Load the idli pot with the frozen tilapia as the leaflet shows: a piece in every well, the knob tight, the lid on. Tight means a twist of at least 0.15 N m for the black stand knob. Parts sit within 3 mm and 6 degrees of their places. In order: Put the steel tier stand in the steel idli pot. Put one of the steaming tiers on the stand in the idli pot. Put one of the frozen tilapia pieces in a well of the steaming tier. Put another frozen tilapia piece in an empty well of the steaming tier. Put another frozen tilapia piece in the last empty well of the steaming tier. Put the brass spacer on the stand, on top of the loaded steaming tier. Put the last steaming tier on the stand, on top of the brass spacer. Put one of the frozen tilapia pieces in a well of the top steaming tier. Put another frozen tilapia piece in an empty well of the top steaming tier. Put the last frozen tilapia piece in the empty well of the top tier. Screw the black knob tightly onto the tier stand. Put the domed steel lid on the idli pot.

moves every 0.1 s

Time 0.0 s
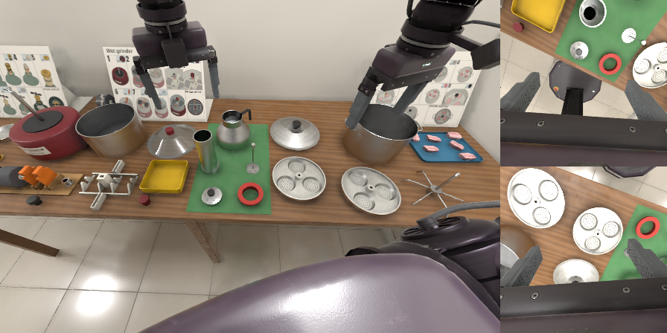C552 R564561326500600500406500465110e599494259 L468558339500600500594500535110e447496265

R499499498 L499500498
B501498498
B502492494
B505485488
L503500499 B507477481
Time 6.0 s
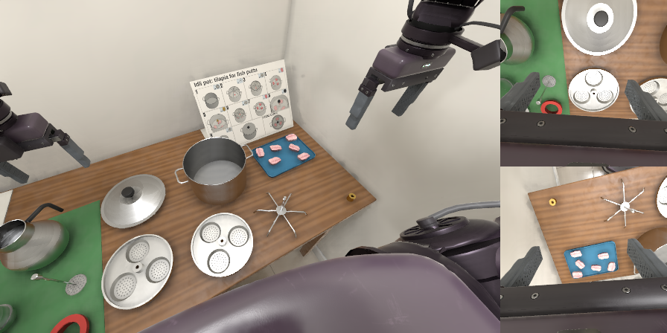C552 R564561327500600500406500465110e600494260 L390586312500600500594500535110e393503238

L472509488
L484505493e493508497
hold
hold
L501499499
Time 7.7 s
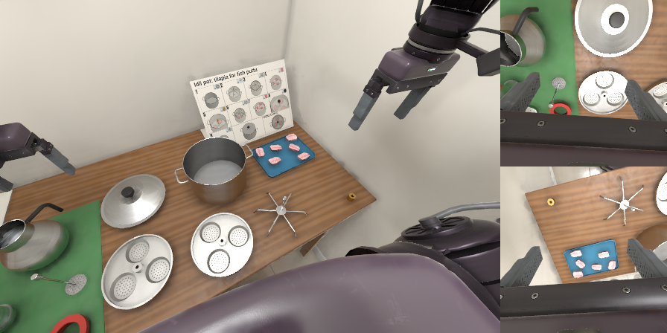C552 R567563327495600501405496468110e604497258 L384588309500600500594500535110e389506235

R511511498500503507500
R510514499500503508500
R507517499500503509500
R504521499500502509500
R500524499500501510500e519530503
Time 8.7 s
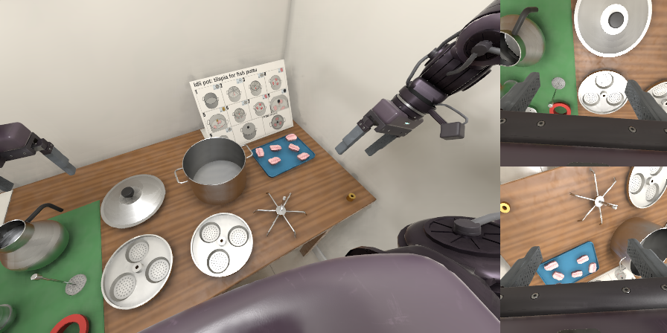C552 R563588327460591497413461470110e622530261 L384588309500600500594500535110e389506235

R462526498499491509500e502537528
R458524496499489507500e498536533
R455521494500487505500e495529535
R454518492501486504500e490523536
R455515491502485502500e486519538
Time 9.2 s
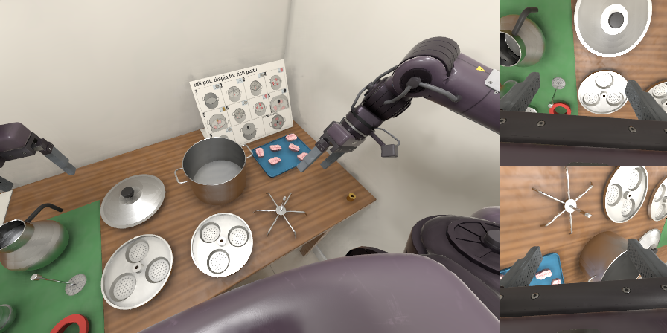C552 R542601326451586486426450454110e621547278 L384588309500600500594500535110e389506235

R457513489503485500500e482513539 Le501500503
R460513488504485498500e480506537
R463511488506483496500e476499539
R470510488506484494500e474493536
R478509490506486493500e475488531
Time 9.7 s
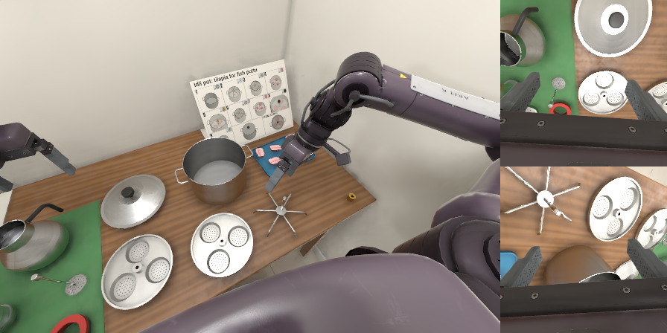C552 R520608321459589478442457431110e610549298 L384588309500600500594500535110e389506235

R484509492507487493500e477485526
R490509494508487492500e477480522
R495508497508489491500e477477519
R499506500509491491500e477478515
R502505502508491491500e478479513
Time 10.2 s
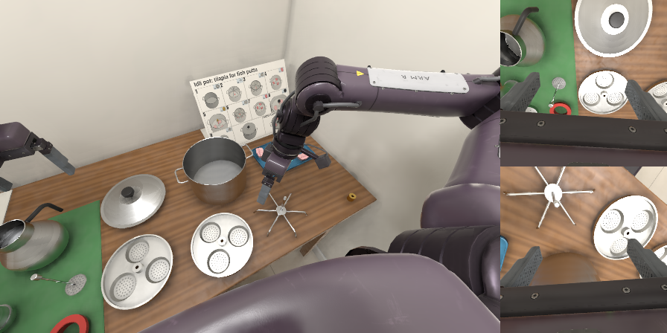C552 R514613318481597486457479413110e598538309 L384588309500600500594500535110e389505234

R505504504508493492500e480480509
R506503505507495493500e484479505
R507502505506495493500e485483505
R507501505506496494500e486487504
R506500504505498495500e490488502
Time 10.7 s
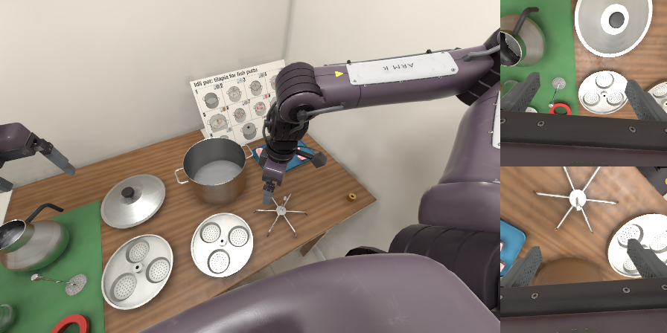C552 R517616322497600497465496406110e590528312 L384588309500600500594500535110e389505234

R505499502503498497500e492491501
R503499501502499498500e496494501
hold
R501500499
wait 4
R501499498
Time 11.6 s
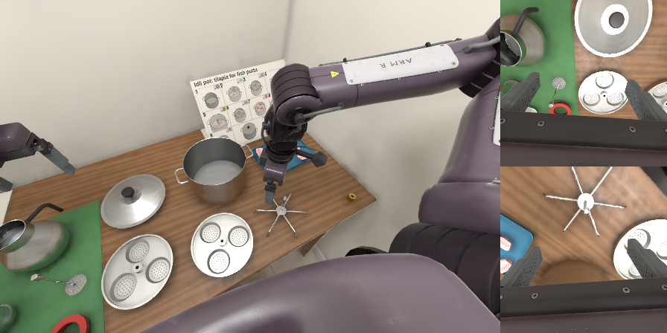C552 R518616323500600500466500406110e588525312 L384588309500600500594500535110e389505234

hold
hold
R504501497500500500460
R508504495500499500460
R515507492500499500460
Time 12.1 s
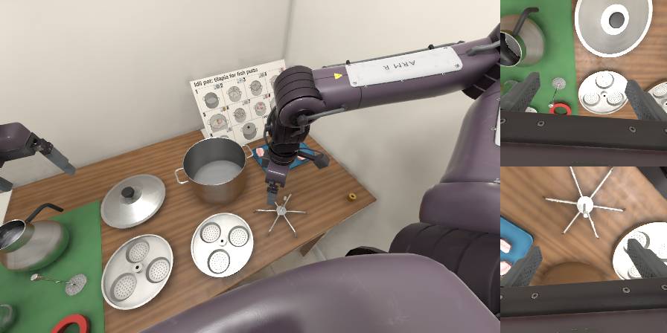C552 R520616321500600500467500406110e590526312 L384588309500600500594500535110e389505234

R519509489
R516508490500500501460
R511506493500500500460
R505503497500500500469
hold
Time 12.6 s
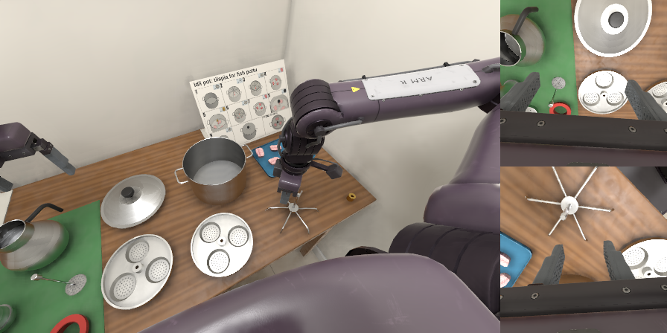C552 R527620318499600500467500406042e597530308 L384588309500600500594500535110e389505235

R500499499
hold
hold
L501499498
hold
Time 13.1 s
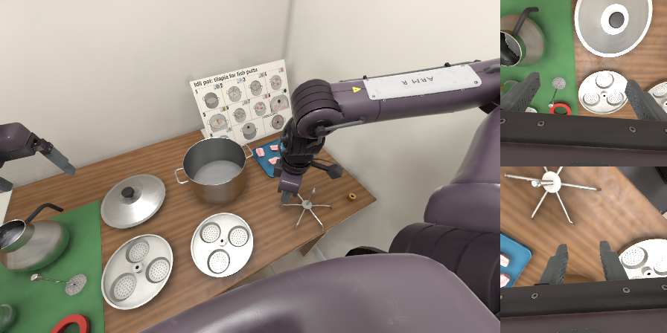C552 R527620318499600500467500406040e597530308 L384588309500600500594500535110e389505234

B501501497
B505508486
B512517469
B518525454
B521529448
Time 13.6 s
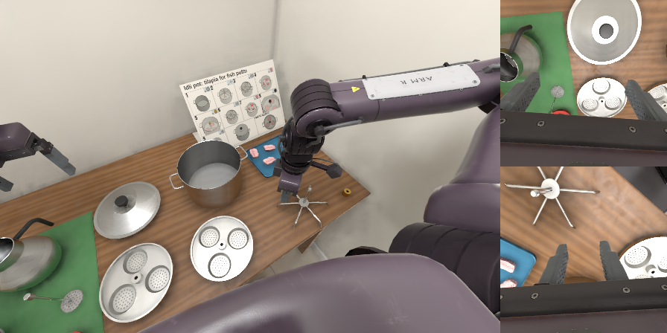C551 R526620318499600500467500406040e595531309 L383587310500600500594500535110e388506236

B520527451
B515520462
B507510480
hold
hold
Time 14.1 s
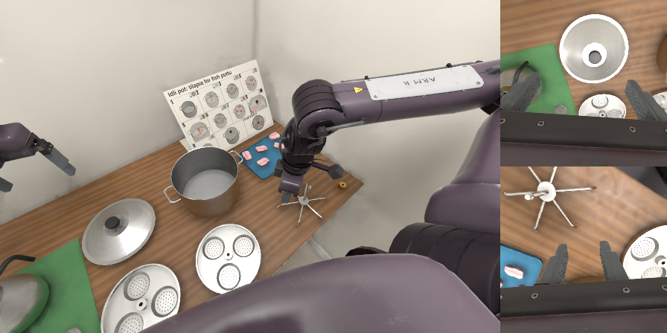C552 R528620317500600500467500406040e599531307 L385588308500600499594500535110e390505233

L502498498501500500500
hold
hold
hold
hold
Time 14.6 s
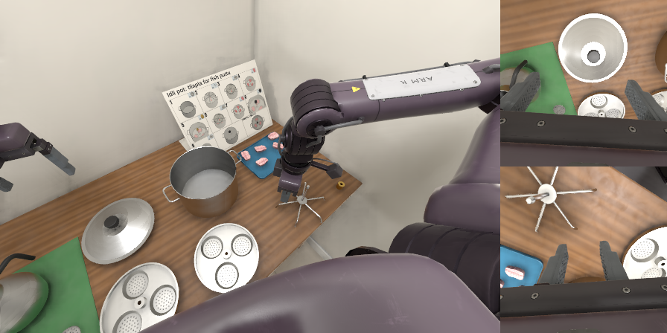C552 R527620318500600500467500406040e597530308 L384588309500600500594500535110e389506234

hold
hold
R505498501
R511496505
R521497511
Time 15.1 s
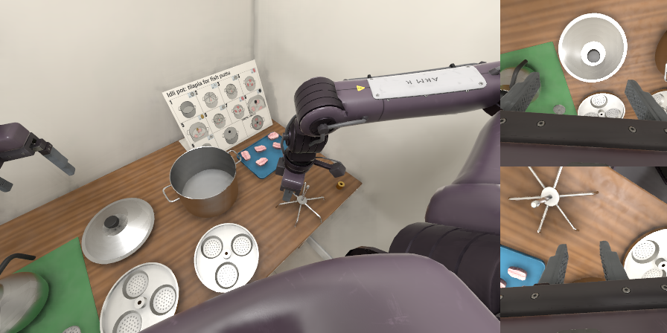C552 R529619319500600500467500406040e599531306 L384588309500600500594500535110e389506234

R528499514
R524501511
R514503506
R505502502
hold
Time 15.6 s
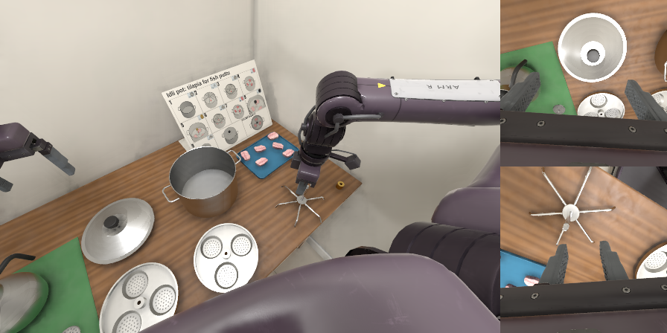C552 R538620324499600500467500406040e606536300 L384588309500600500594500535110e388506234

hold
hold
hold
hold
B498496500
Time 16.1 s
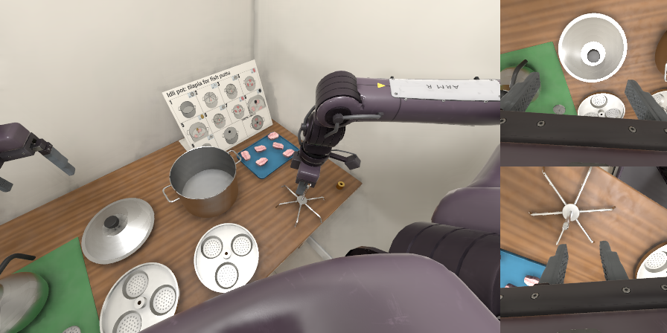C552 R538620324500600500467500406040e606536301 L384588309500600500594500535110e389506234

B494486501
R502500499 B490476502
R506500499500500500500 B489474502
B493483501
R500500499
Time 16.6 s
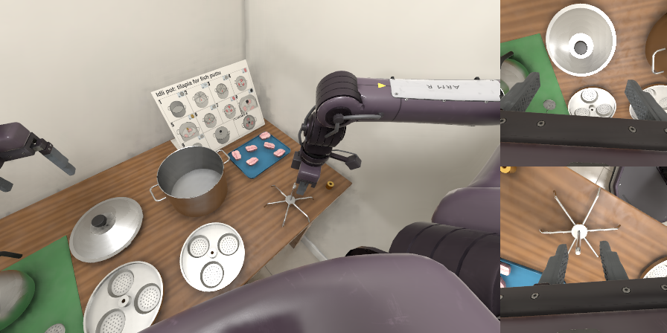C552 R539620324500600500467500406040e606536301 L384587309500600500594500535110e388506234

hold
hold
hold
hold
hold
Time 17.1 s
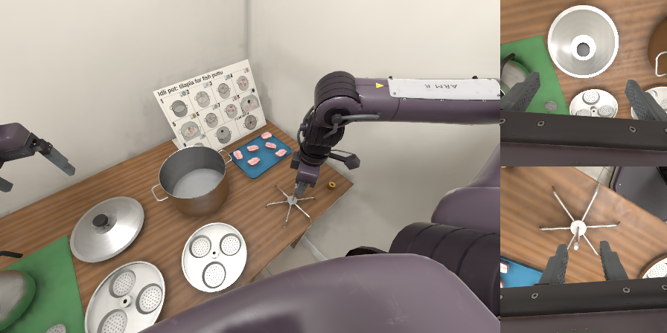C552 R539620324501600500467500406040e608536301 L384588309501600500594499535110e390506234

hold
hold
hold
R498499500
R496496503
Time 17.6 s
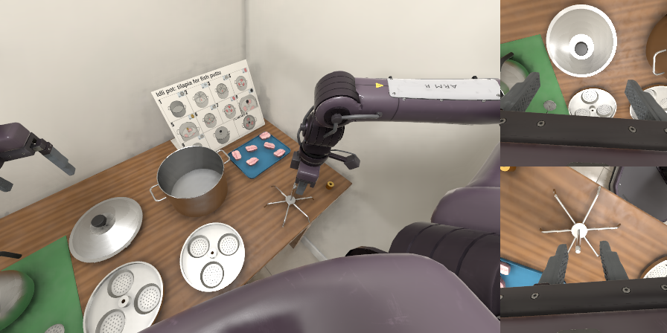C552 R539620324500600500467500406040e606536301 L384588309500600500594500535110e389506234

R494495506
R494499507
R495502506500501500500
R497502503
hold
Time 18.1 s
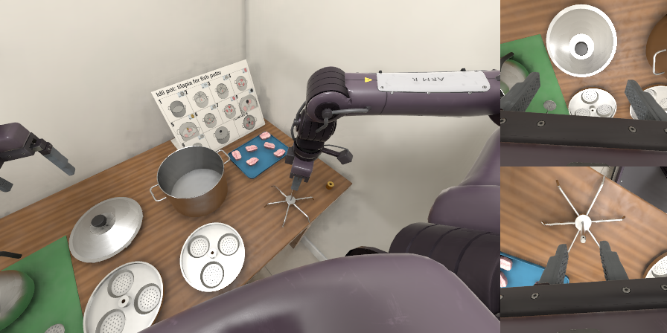C552 R535620328500600499466500406040e603534304 L384588309500600500594500535110e389506234

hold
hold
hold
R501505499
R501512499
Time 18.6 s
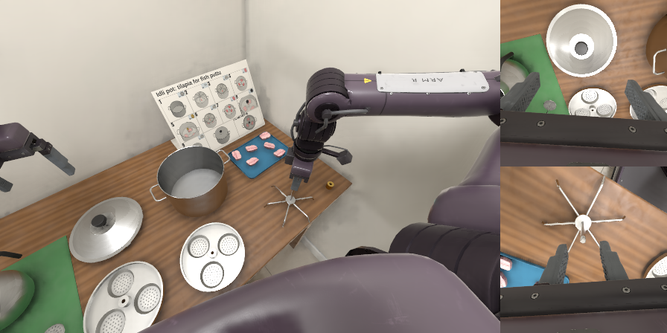C552 R536621328500600500466500406040e603534304 L384588309500600500594500535110e389506234

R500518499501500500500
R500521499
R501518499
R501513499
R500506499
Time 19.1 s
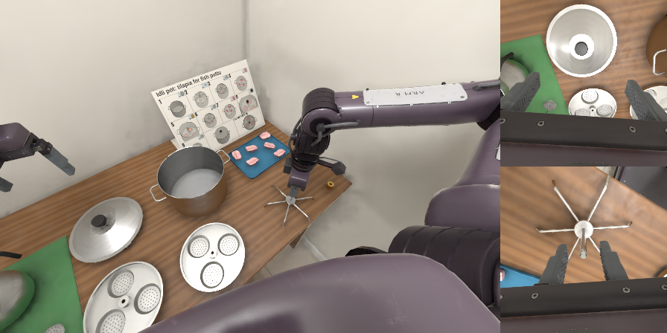C552 R536631328500600500466500406040e602538306 L384588309500600500594500535110e389506234

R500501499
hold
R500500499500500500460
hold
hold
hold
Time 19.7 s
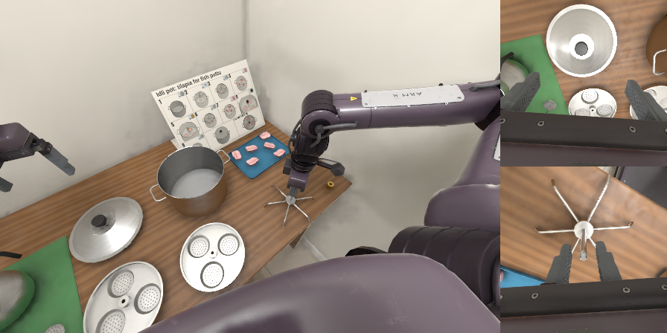C552 R536632328500600500466500406023e601538306 L384588309500600500594500535110e389506234

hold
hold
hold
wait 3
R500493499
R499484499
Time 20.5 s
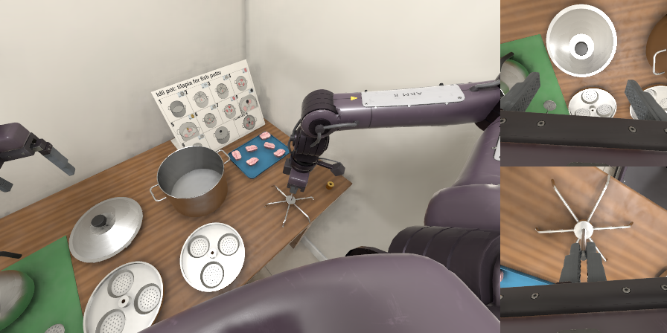C552 R536631328500600500466500406007e602538306 L384588309500600500594500535110e389506234

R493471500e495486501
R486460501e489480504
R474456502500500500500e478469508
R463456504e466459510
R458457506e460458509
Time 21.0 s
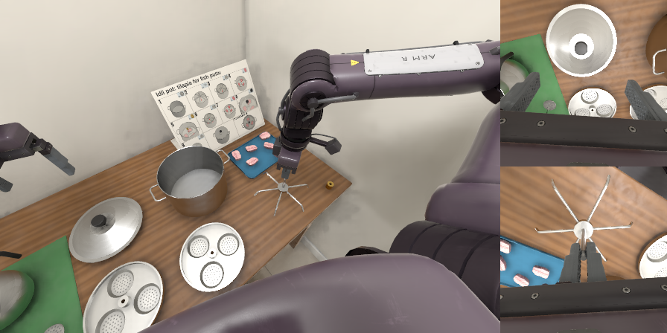C552 R524610329500600500466500406007e593523308 L384588309500600500594500535110e388506234

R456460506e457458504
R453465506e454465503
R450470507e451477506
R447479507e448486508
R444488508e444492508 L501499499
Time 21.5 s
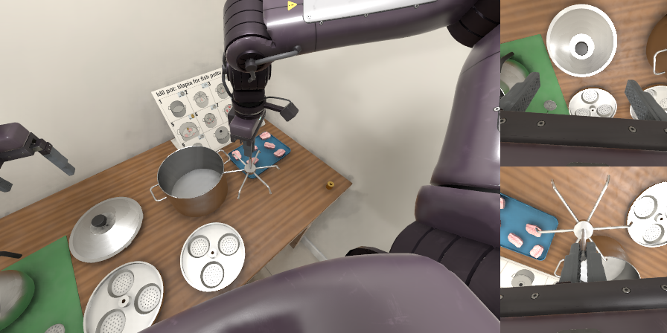C552 R497593334501600500466500406007e567507311 L384588309500600500594500535110e389506234

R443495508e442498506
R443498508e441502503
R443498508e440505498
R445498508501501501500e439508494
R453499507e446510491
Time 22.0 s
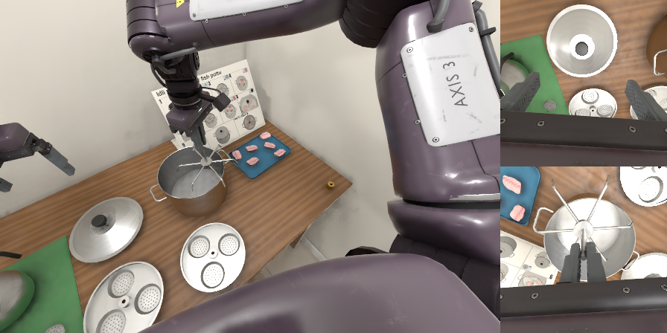C552 R465591339501600500465500406007e535508311 L384588309500600500594500535110e389506233

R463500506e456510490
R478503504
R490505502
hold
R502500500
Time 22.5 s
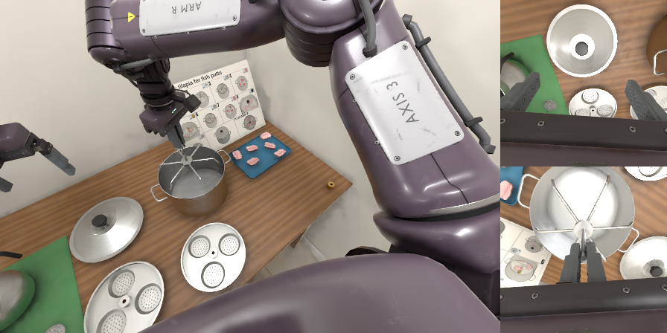C552 R453594341500600500465500406007e522512309 L384588309500600500594500535110e390505234

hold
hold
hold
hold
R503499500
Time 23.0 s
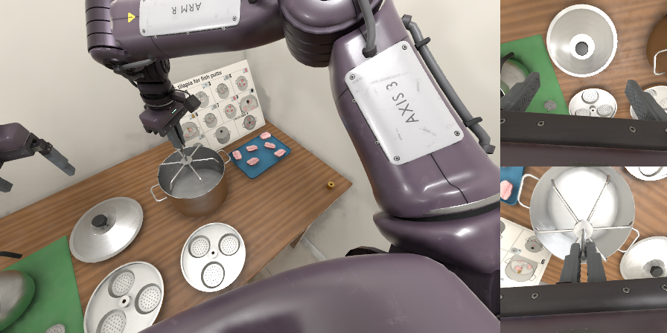C552 R452594341500600500465500406007e522512309 L384588309500600500594500535110e389506234

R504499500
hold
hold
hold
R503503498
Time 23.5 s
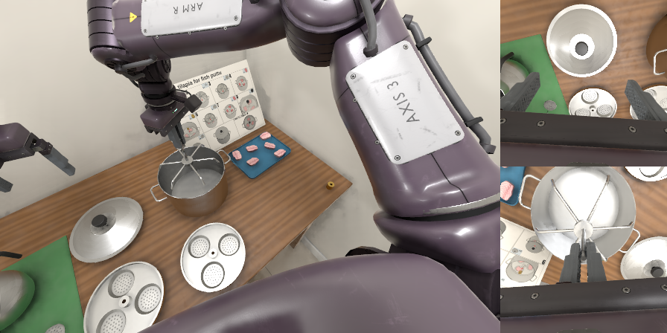C552 R453594342500600500465500406007e522512309 L384588309500600500594500535110e389506234

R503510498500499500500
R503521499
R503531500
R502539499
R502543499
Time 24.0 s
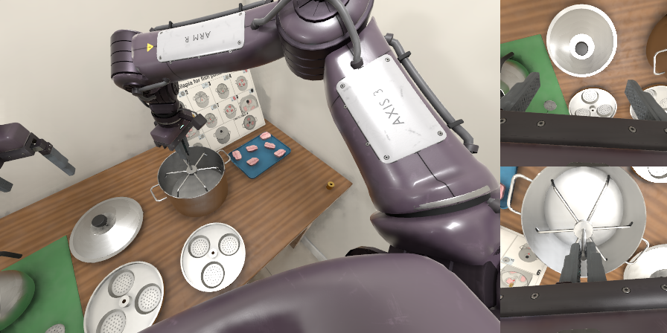C552 R453605342500600500466500406007e522519313 L384588309500600500594500535110e389506234

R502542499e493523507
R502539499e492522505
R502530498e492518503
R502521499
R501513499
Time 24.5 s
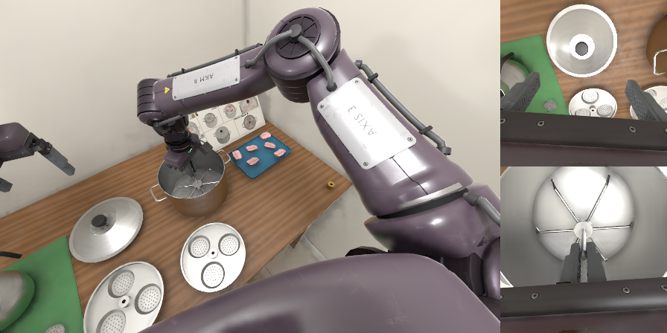C552 R453627341500600500466500406007e520529316 L384588309500600500594500535110e389505233

R502509499500500500529
R502506499
hold
R502500499
hold
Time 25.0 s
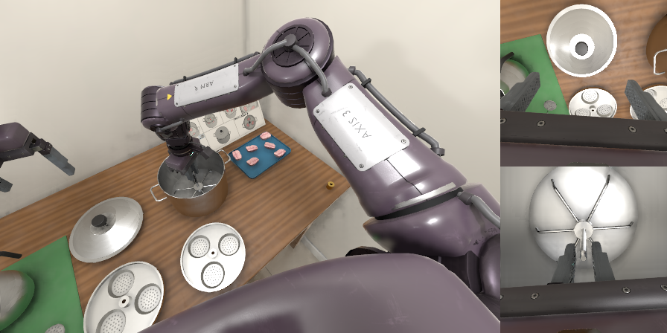C552 R453631341500600500466500406027e519531317 L384588309500600500594500535110e389505233

hold
hold
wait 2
R501492499
R502483498
R503470495500499500500
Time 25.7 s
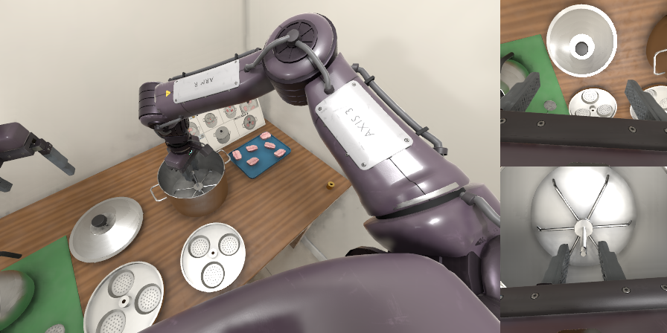C552 R454627341500600500466500406036e520529317 L384588309500600500594500535110e390505233

R505461488500498500509
R510464474500496500500e514475496
R515474460499493500500e519477498
R518486452499492500500e519485500
R519496450500492500500e516492501
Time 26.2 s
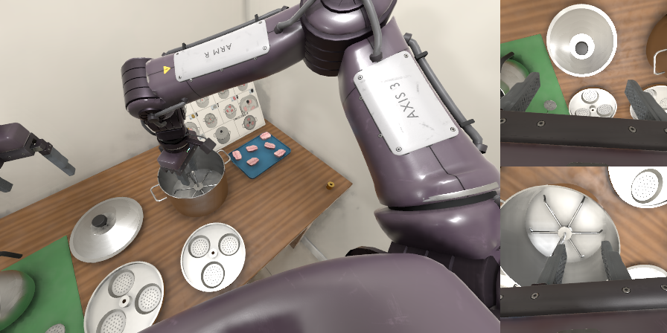C552 R459612325500600500475500403045e530517316 L384588309500600500594500535110e389506234

R517502456500492500500
R514507462499493499500
R514517461499493499500
R516528457500492500500e495511504
R516538459500493500500e490516505
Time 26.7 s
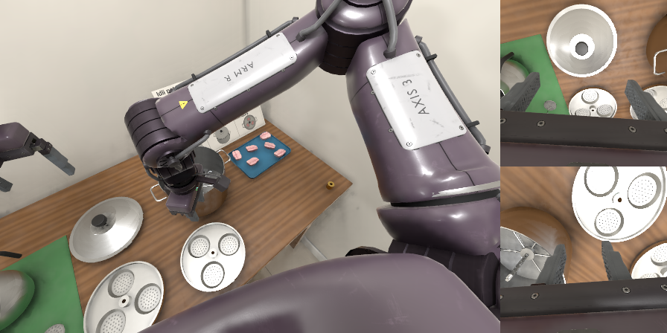C552 R467619302500600501490501400045e533518317 L384588309500600500594500535110e389505234

R514544463499494500500e484523505
R512544468499494500500e482525504
R510539473500495500500
R507527481500497501500
R505516488500498501500
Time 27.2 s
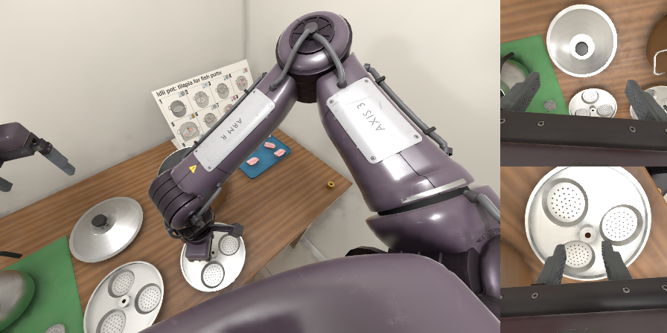C552 R472641286500600500500500400045e524530319 L384588309500600500594500535110e390506234

R504507495
hold
hold
hold
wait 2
R500499500
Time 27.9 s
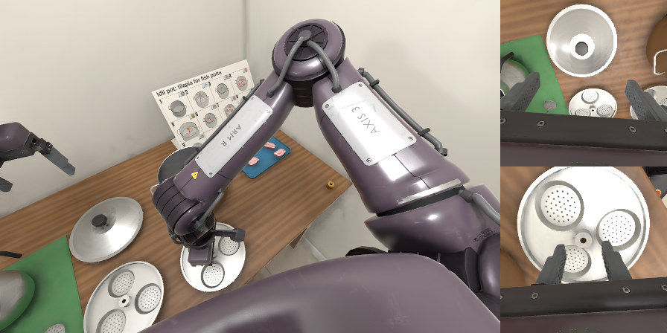C552 R473643285500600500501500400045e523531319 L384588309500600500594500535110e389506234

hold
hold
hold
R502503499
R503508499
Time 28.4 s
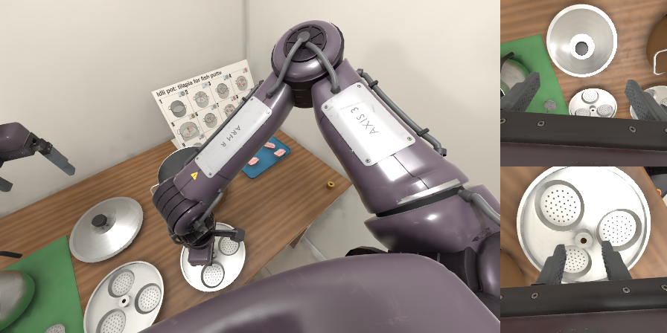C552 R472644285500600500501500400045e523532319 L384588309500600500594500535110e389506234

R503513499
R503517499
R502514499
R501509500
hold
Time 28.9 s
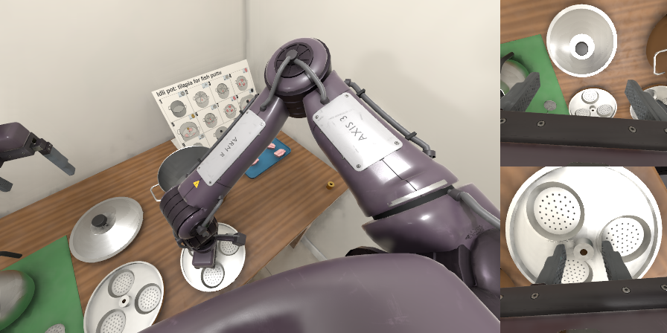C552 R473651285500600500501500400045e521537319 L384588309500600500594500535110e389505234

R502501499
R501500499500500500468
hold
hold
hold
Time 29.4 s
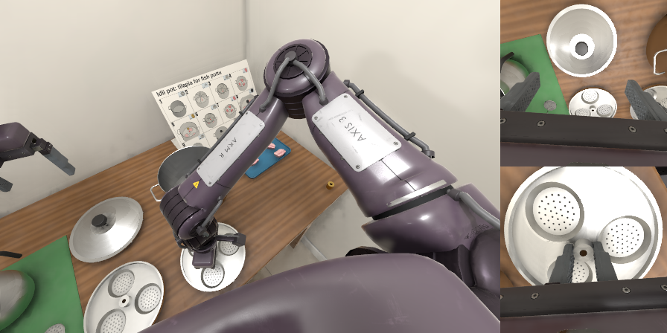C552 R473651285500600500501500400023e521537319 L384588309500600500594500535110e389506234

hold
hold
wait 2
R502493499e501493499
R502484499e504487499
R501470500e509480499
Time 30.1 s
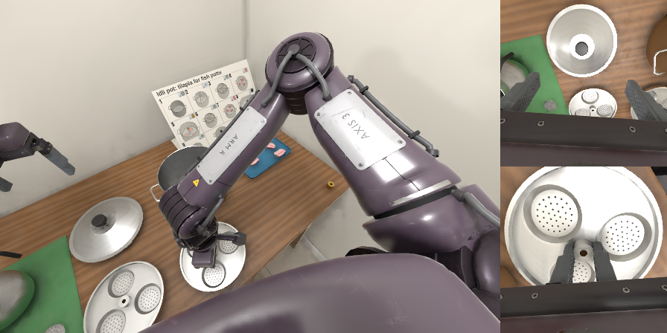C552 R473648284500600500501500400023e522534319 L384588309500600500594500535110e389505234

R501457500e514474499
R501447500e518469497
R500443502500501500500e520467495
R498444507500502500500e521470494
R496450515500504500500e520476494
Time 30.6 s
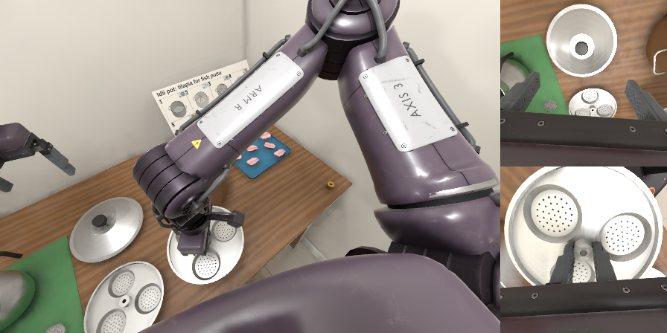C552 R472620286500600500499500400023e532518317 L384588309500600500594500535110e389506234

R491465530500507500500e514485495
R485479543500509500500e506493498
R482490551500511500500e498501500
R481497555500512500500e492505500
R482500556500512500500e487507500
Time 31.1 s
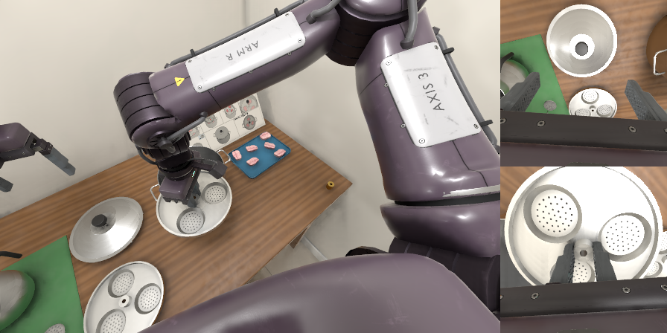C552 R464609310500600499481499402023e534514316 L384588309500600500594500535110e389506234

R483499555501512500500e483507499
R484499550501512500500e480509498
R486499544501510501500e478510497
R489501534501507501500
R493504523501505500500
